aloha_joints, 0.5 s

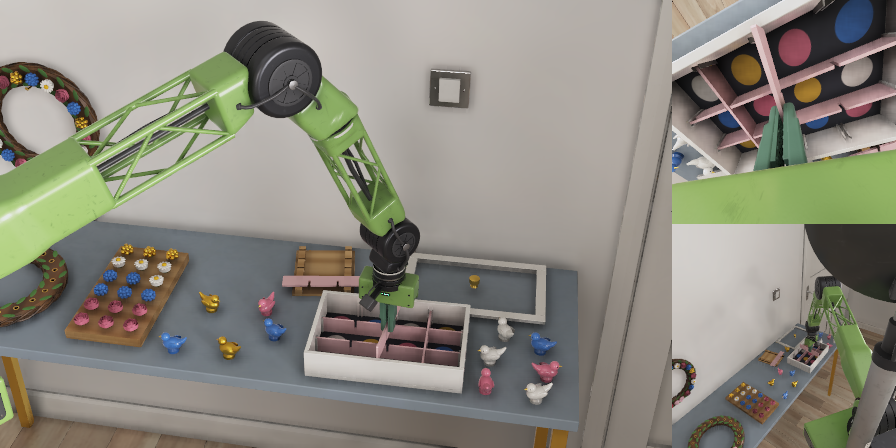R joints 12 69 87 0 24 -40, 932 -183 65, 0 0 -100, -47 88 0, 3. Torso joints 882. Base. Camera -164 -1198 1339, 57 60 -56, 72 -69 -2
[0.207, 1.202, 1.516, -0.002, 0.424, -0.696, 0.03, 0.882, 0.000, 0.000, 0.000]

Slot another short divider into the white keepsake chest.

[0.208, 1.219, 1.505, -0.003, 0.419, -0.824, 0.00, 0.881, 0.000, 0.000, 0.000]
